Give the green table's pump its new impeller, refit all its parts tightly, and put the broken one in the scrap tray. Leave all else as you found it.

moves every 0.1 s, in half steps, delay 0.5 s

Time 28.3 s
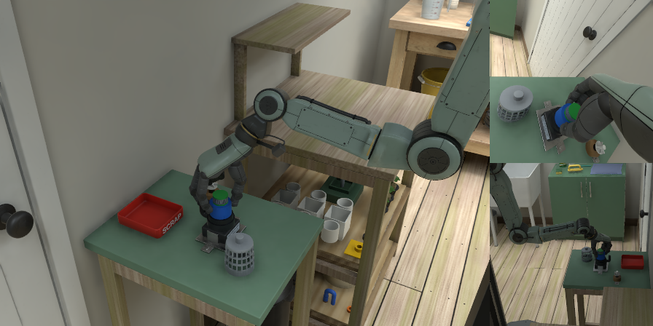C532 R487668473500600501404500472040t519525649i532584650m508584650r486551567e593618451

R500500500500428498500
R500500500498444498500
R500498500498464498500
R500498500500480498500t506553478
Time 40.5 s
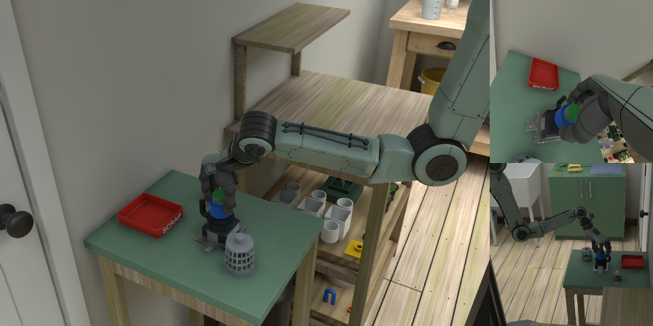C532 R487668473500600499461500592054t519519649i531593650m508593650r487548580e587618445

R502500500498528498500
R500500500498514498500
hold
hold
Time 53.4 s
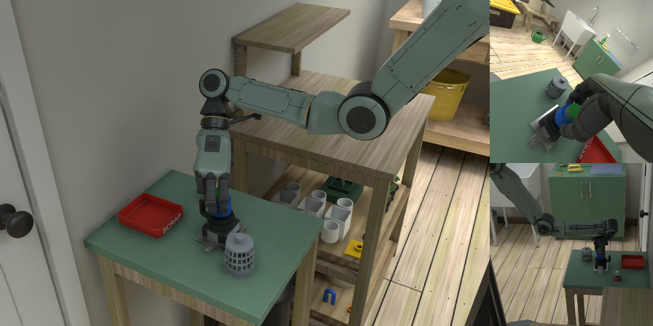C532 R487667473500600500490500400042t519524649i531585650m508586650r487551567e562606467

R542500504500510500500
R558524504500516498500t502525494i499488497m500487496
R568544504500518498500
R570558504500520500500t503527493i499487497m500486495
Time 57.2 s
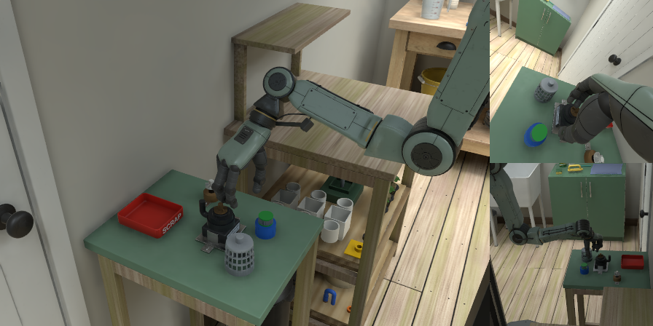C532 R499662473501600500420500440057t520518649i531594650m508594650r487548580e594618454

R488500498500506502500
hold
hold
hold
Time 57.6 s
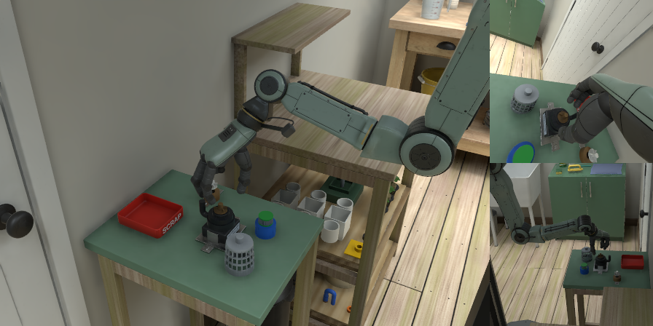C532 R489661473500600500408500460057t520518649i531594650m508594650r487548580e592618453

R500514500t500503500i500497500m500498500
R500526500t500505500i500495500m500495500
R500532500t500505500i500495500
R500532500t500505500i500495500m500496500
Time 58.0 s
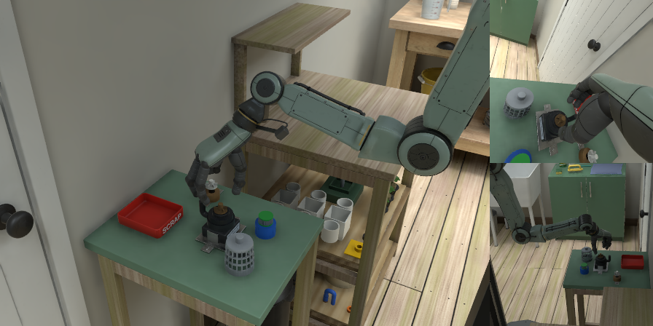C532 R487661473500600500407500464057t520518649i531594650m508594650r487548580e591618453

R500530500t500504500i500495500m500496500
R500526500t500504500i500495500m500496500
Rt499504500i500495500m500496500
R500504500t499504500i500495500m501496500
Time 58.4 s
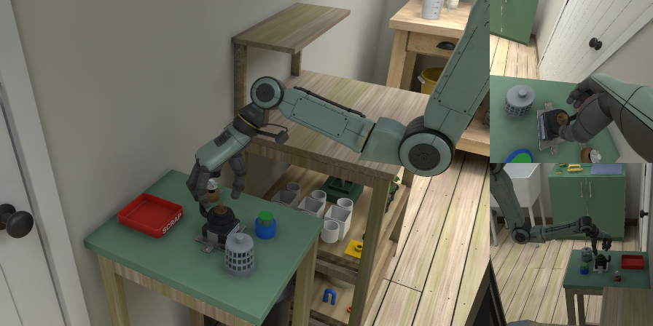C532 R487666473500600500407500464049t520522649i531590650m508590650r487548580e591618453

Rt500505500i500495500m501496500
Rt500505500i500495500m500496500
Rt500505500i500495500m500496500
Rt500499500i500494500m500496500
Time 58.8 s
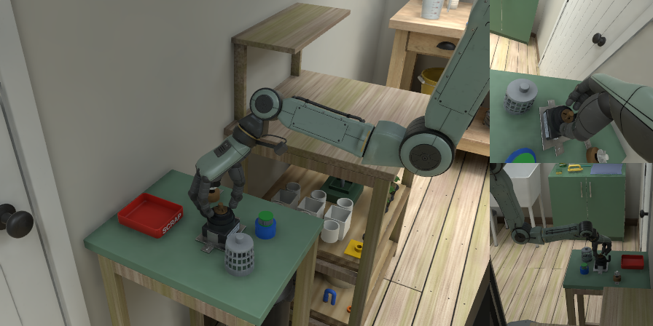C532 R487671473500600500407500464040t520526649i531584650m508586650r487548580e591618453

Ri499500500m500496501
Rm500496500
Rm500495500
R502500500t501508499i500494499m500497499r500500499
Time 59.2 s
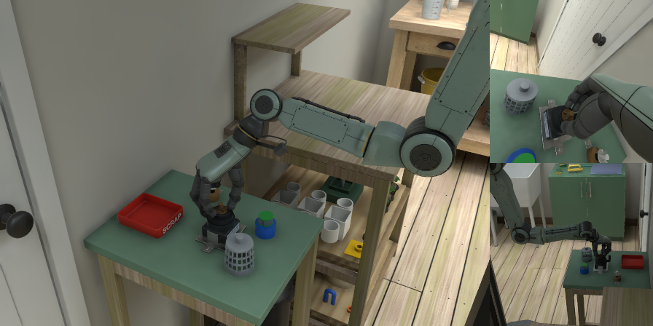C532 R487671473499600500407499464030t519530649i531578650m508581650r487548580e592618453

Rt501510498i500493499m500497498r500501497
R502502500500500498500t501510498r500500496
Rt500507499m499495498r500500496
Ri499494498m499494498r500500497
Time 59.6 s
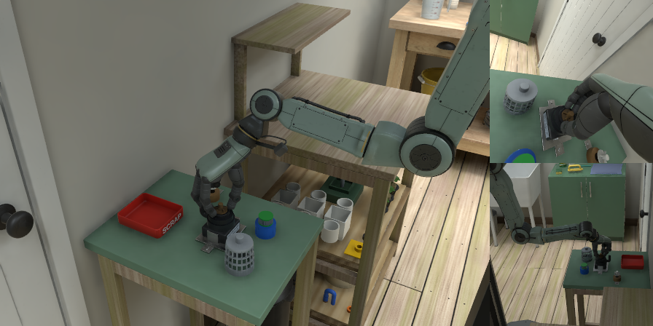C532 R487671473499600500407499464029t519529649i530578650m508577650r487548580e591618453

R502498500t501507499r500501497
R502484500t502509498i499493498m500493498
R500466500r500501498
R500450500t502512497i499491498m500494498r500501498
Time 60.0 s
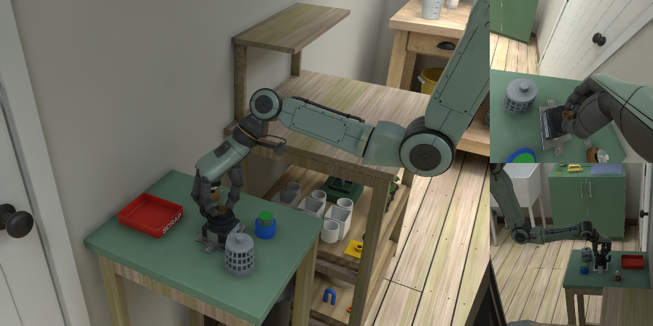C532 R487671473500600500407500464024t519533648i531575650m508578650r487548576e591618453

R498442502
R491448505496508501500t501515496i498490497r500501498
R483460508490516503500
R474476512483522504500t502516496i498490497m500494498r500501498
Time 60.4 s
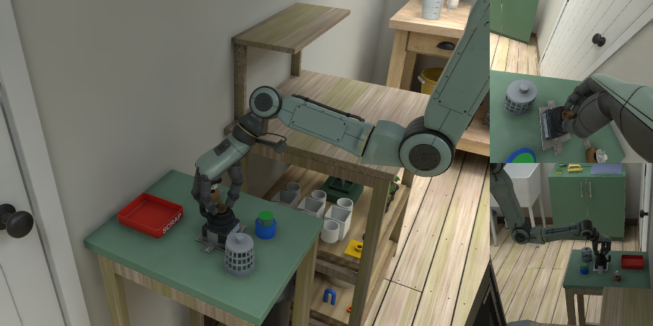C532 R487669473500600500407500464021t519534649i531574650m508575649r487549573e591618453

R465488517479526503500
R461498519479528503500t503517496r500501498
R459504518481530503500
R461510519481530505500
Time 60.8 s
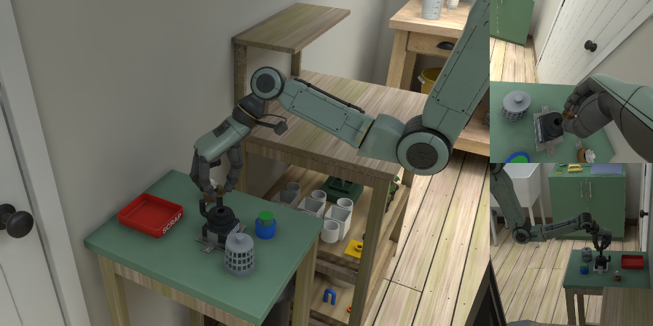C532 R486657473499600498405498468021t519534649i531574650m508574649r486551571e590618453

R463512519481528505500
R463514517481528505500
R463516517481530505500i498489496r500500499
R463518517481530505500
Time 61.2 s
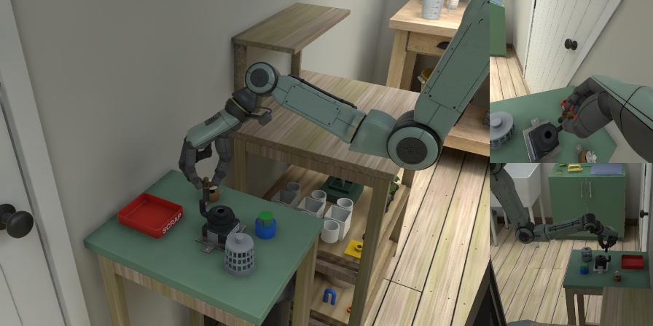C532 R478655476495598483401493488020t519534649i531574650m508574650r486552568e586617456

R463518515481528505500
R465520515481528505500
R467522515481530505500
R466522513481530505500
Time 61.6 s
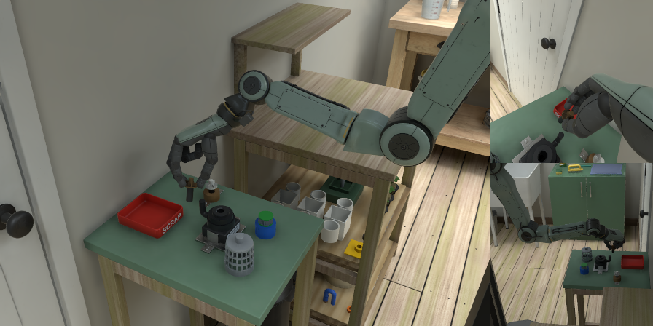C532 R468658480485594469402490515020t519534649i531574650m508574650r486552568e582615458

R466522513481530503500
R466522513481530503500
R468522513481528505500
R470522514483528506500
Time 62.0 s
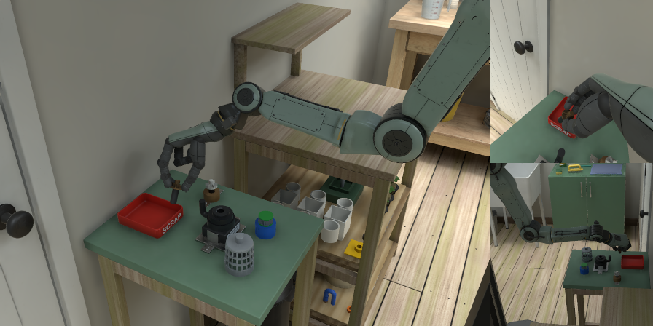C532 R459663484474587459408491538020t519534649i531573650m508574650r486552567e580614460

R472522512485526504500
R475518508490518503500t504517495m500495498
R477514507494510501500
R487508504
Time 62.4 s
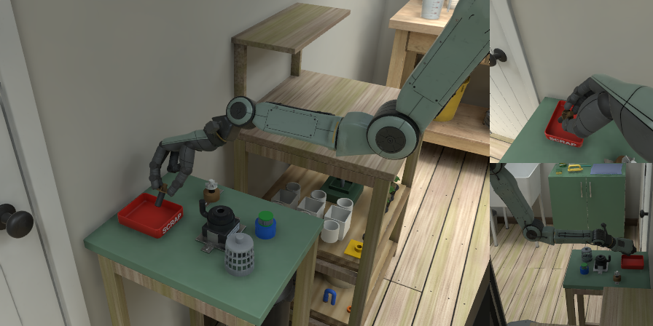C532 R451667486462579453419496558020t519534649i531573650m508574650r486552567e576613461

hold
hold
hold
R502512502
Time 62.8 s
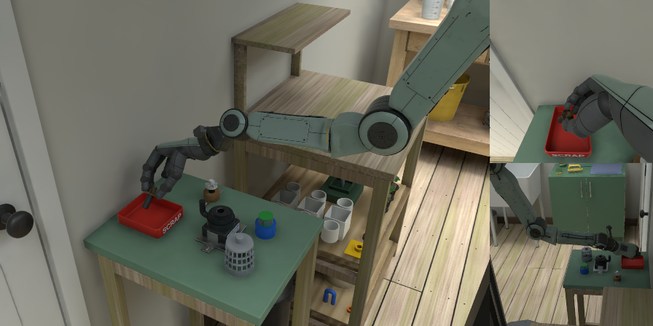C532 R445671488454574452427500569020t519534649i531574650m508574650r486552567e572611462

R502526502
R502532502i497488496
R502534502
R502530500
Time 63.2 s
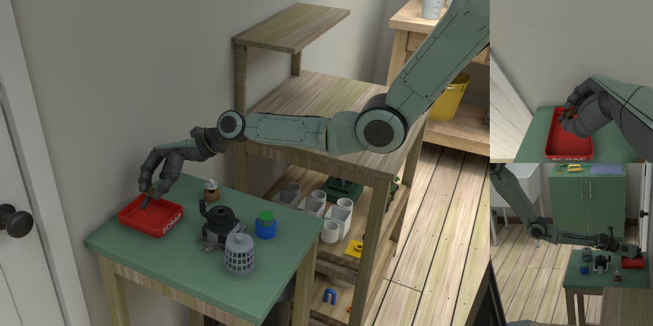C532 R444671489453574452428500570020t520534649i531574650m508574650r486552567e571611462

R502524500
hold
R500504500
R500500500
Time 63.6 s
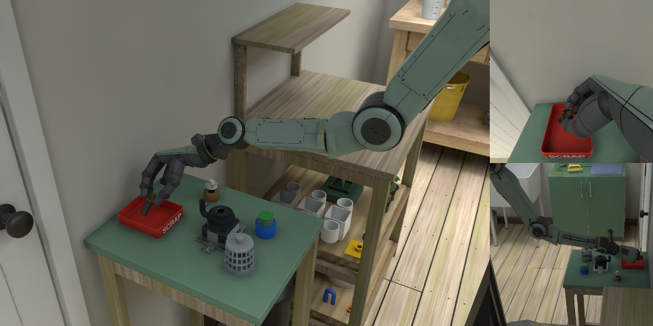C532 R445677489453574452428500570020t520534649i531574650m508574650r486552567e569610463

hold
Rt502513497i499491497m500497499
Rt501504499i500497499m500499500
R500500500500498500500t500499500i500501500m500501500
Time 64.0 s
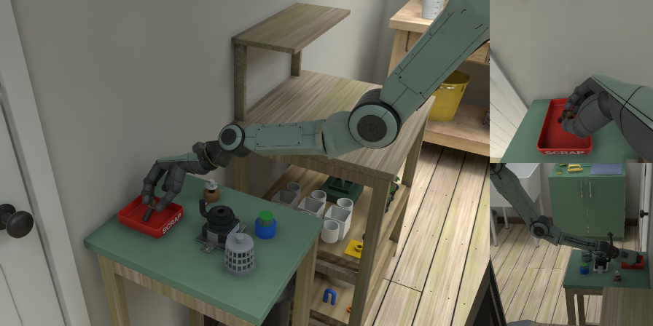C532 R445681489453574452428500570020t520534649i530574650m508574650r486552567e567609464

hold
R500500500500502500500i499501500m500501500
Rt500499500m500501500
R500496498t500497500i500503500m500503500
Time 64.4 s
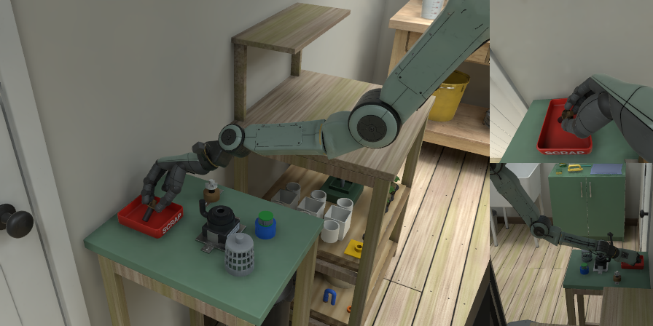C532 R445681489453574452428500570021t520534649i531574650m508574650r486552567e567609464

R500484500t500493500i500509500m500508500r500498504
R502470502502498498500t500491500i500511500m500511500r500497507
R509464505507494497500t500491500i500511500m500511500r500497508
R519466511513488494500m500507500r500499507
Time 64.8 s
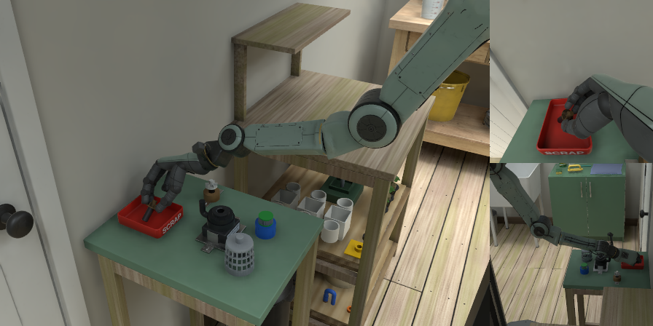C532 R445681489453574452428500570024t520532649i530576650m508576650r486552567e567609464

R528474516520482489500t500498500r500500505
R533478523524480487500r500500503
R539484526524480487500r500500502
R541490524524480487500
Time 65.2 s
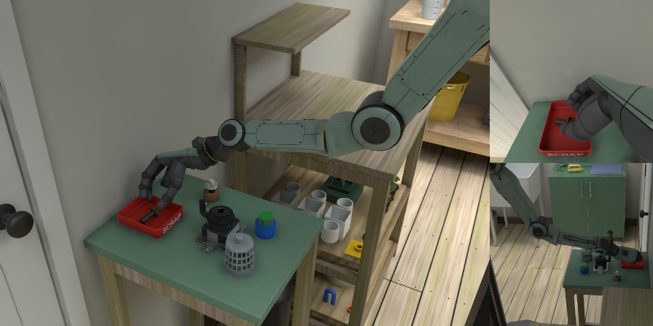C532 R445677490454575453428499569042t519524649i530586650m508586650r487549572e569610463

R541492524524478485500
R541494524524478485500
R541496524524478487500
R541498524524480487500
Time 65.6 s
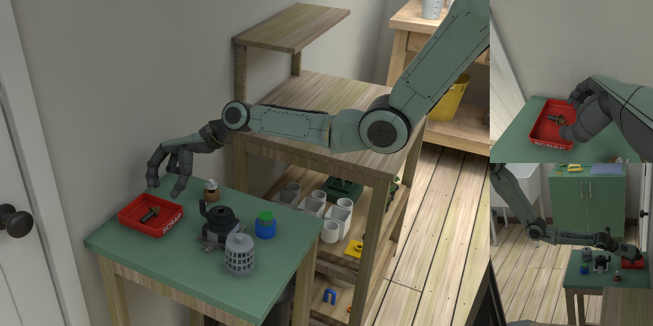C532 R453671494467586460419495559050t519521649i530591650m508590650r487549579e573611463

R541498524524480485500
R541500522524480485500
R537502522524480487500
R536504519522482489500
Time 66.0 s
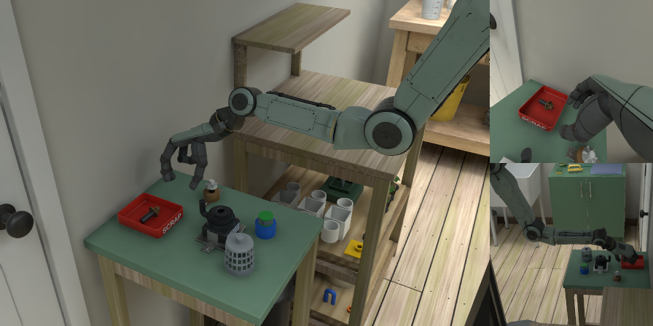C532 R464670501483595475409495541050t519521649i530591650m508591650r487549579e577613463

R530502516515488492500
R522502513507494495500
R513500508502496498500
hold
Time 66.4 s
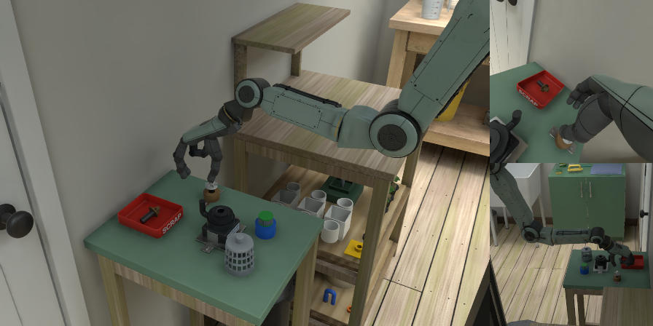C532 R474670507495600492404498526050t519521649i530591650m508591650r487549579e580614463

hold
hold
R500512500t500504500i500495500m500496500
R500522500t500506500i500494500m500495500
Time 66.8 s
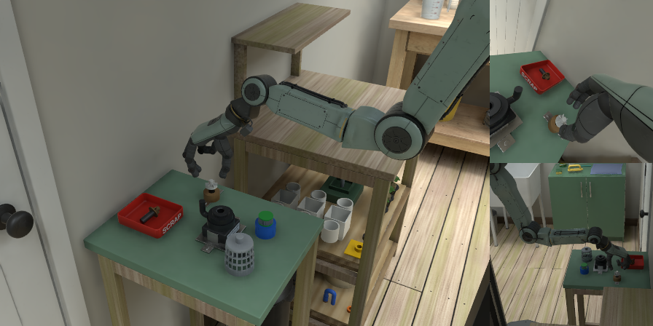C532 R479671510499600500402500520050t519521649i530591650m508591650r487549579e582615462

R500528502500502498500i500494500m500495500
R500530502t500505500i500493500m500495500
R500528500t500504500i500493500m500495500
R500522498t500504500i500493500m500495500
Rt500505500i500493500m500495500
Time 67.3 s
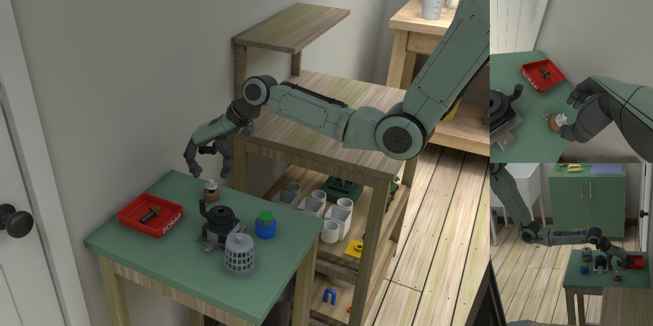C532 R479672510500600500402500519048t519522649i530589650m508590650r487549579e582615462

R500502500t500505500i500493500m500495500
Rt500505500i500493500m500495500
Rt500500499i500499499m500495500
Rm500495500
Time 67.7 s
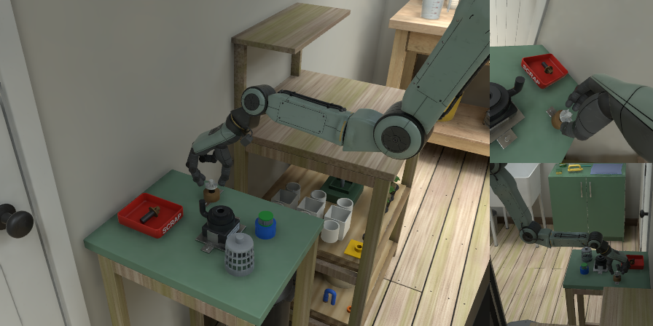C532 R479679510501600500402501520032t519529649i530579650m508582650r487549579e581614462

Rt500503500i500497499m500499500
Rt501510499i499492499m500498499r500500499
Rt501515497i499490498m500496498r500500496
Rt501515496m500495497
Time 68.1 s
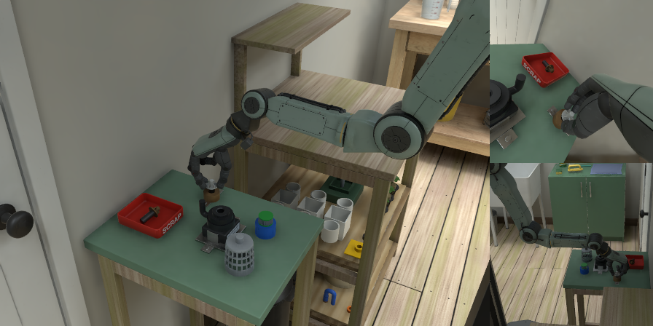C532 R479680510500600500402500520024t519532649i531574651m508576650r487549579e581614462

Rr500500496
Ri498491497m499494497r500500497
Rt502514497r500500497
R502498500r500501497
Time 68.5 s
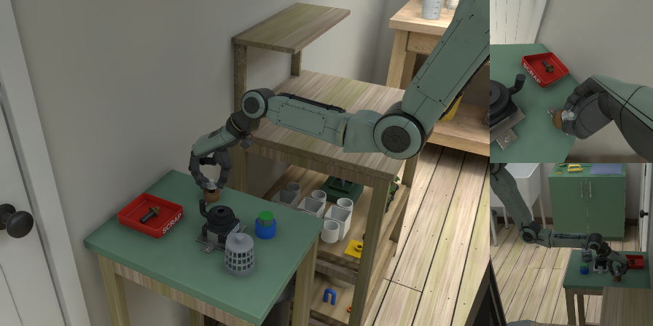C532 R479680510500600500402500520022t519532649i531572651m508574650r487549579e581614462

R502486500t502515496i498491497r500501497
R500470500r500501497
R500456498502498500500i498490497r500501497
R503450490500494500500t502515496m500494498
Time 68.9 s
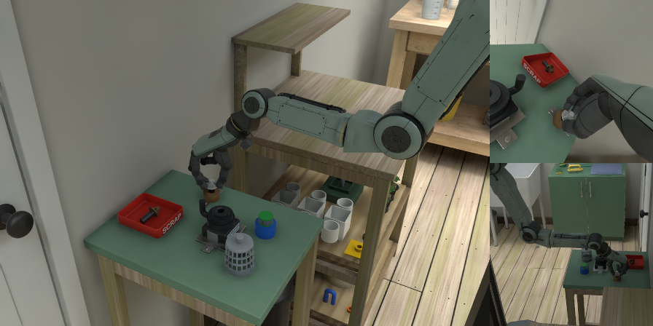C532 R479680510500600500402500520021t519533649i532572651m508574649r487549574e581614462

R506450473500484500500t502516496r500501498
R509452455500474498500t503517495i498489496m500493497r500501499
R513458439500470498500
R514464429498468500500
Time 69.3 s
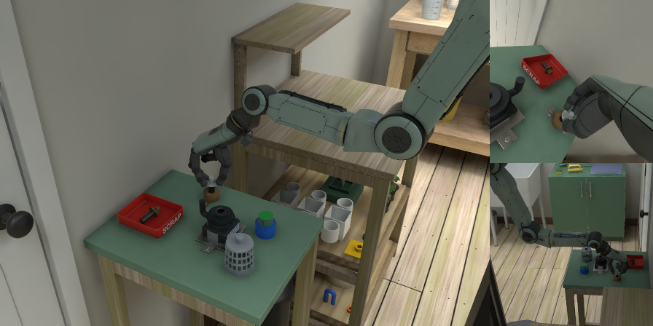C532 R479677510500600500402500520020t519533649i532572651m508574649r487550570e582615462

R515470423498468500500t503518496
R515476423498468500500
R515482423498466500500
R515490423498468498500
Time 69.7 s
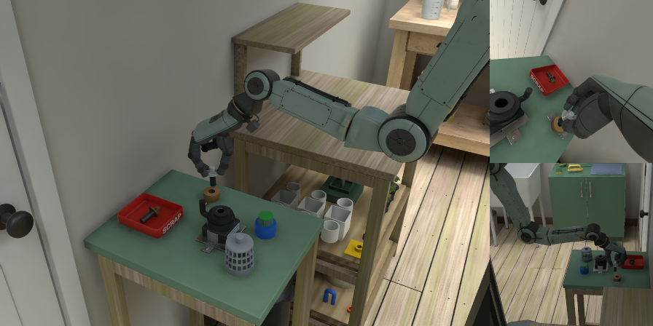C532 R480666504500600501400500509020t519533649i532572651m508574649r486551568e583615461

R513498435498474498500
R509506453498482500500
R506512473498490500500
R504514488
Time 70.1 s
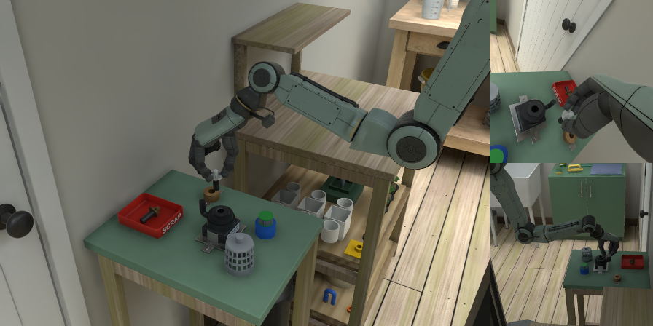C532 R484658488500600501401500485020t519533649i532572650m508573649r486551568e587617457

R500510498
R500504500
hold
R500500500
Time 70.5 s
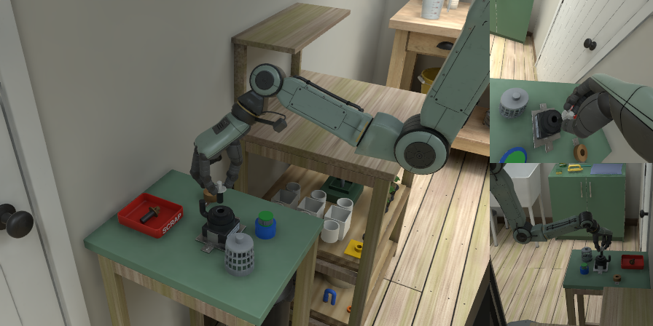C532 R487658474500600501406500465020t519533649i532572650m508573649r486551568e589618453

hold
hold
R500502500
R498508498
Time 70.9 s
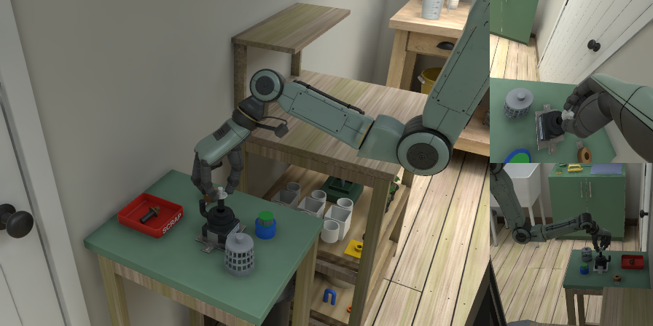C532 R487660473500600500407500464020t519533649i532572650m508573649r486551568e590618453

R499510496
R500510498
R500510500
R500510500
R500510500
R500510500
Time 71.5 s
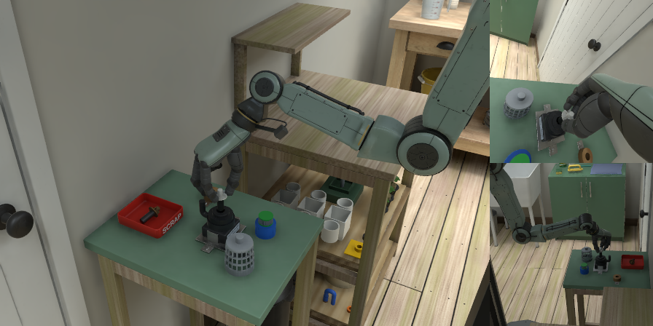C532 R487661472501600500407501464020t519533649i532572650m508573649r486551568e590618453

R500510500
R500510500
R500510500
R502510500
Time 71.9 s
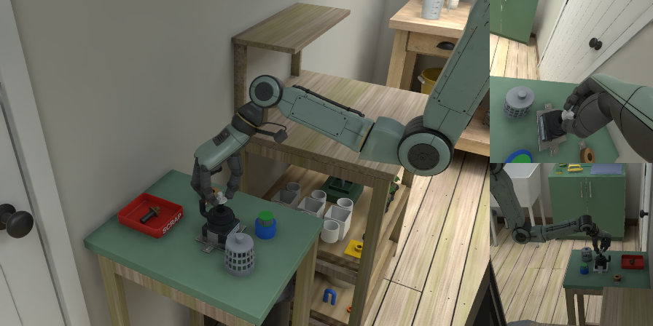C532 R487663472500600500407500464020t519533649i532572650m508573649r486551568e590618453

R502512500
R500512500
R500510500
R500510500
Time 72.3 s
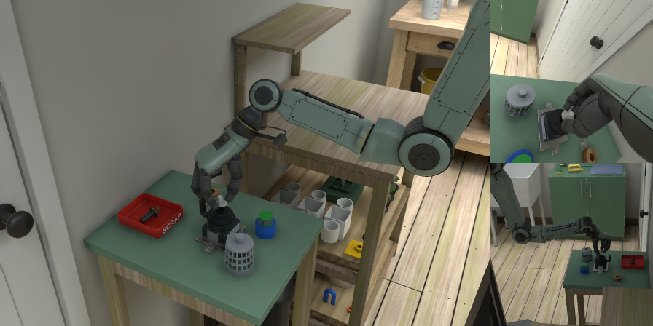C532 R487666472500600500407500464020t519533649i532572650m508573649r486551568e591618453

R500510500
R500510500
R500508500
hold
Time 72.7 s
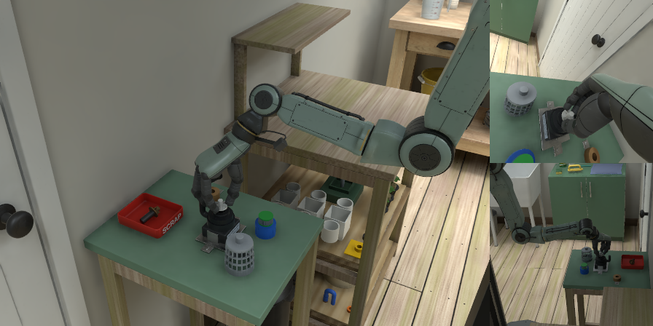C532 R487668472500600500407500464020t519533649i532572650m508573649r486551568e591618453

Rt503519495m500495499
hold
hold
R500500500
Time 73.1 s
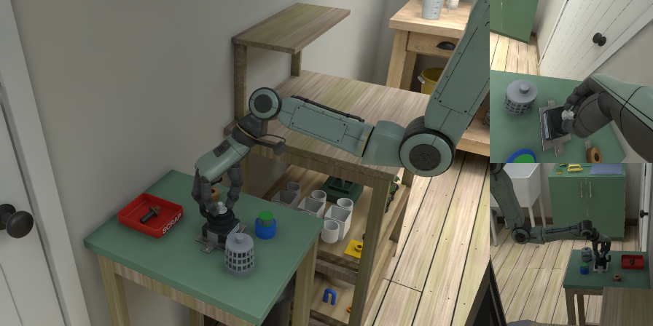C532 R487670472500600500407500464020t519533649i532572650m508573649r486551568e591618452

hold
hold
hold
R500500500
hold
